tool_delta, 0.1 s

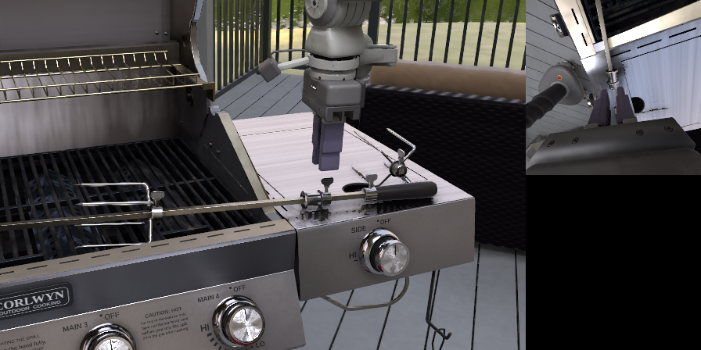R 99 341 886, -1 100 1, -29 -1 96, 16. Camera 419, 1 38 92, 100 -2 0

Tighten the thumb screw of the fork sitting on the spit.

R522501490496503455500
